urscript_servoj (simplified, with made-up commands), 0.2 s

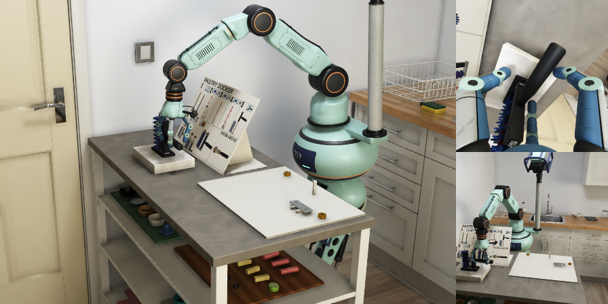R joints 9 41 79 1 53 -7, 594 -98 974, 5 -1 -100, 100 -3 5, 79, tips 0 -48 147, 41 24 147, -41 24 146. Torso joints 308. Base. Camera 1498 1942 1717, -46 -82 -33, -88 48 1
servoj([0.1594, 0.7103, 1.3702, 0.0106, 0.9179, -0.1295])
rq_move(113)
set_thumb([0.000, -0.048, 0.147])
set_index([0.041, 0.024, 0.147])
set_middle([-0.041, 0.024, 0.146])
set_torso([0.308])
set_base([0.000, 0.000, 0.0000])

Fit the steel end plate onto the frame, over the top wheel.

servoj([0.1593, 0.7042, 1.3688, 0.0100, 0.9251, -0.1291])
set_thumb([0.000, -0.047, 0.147])
set_index([0.041, 0.024, 0.146])
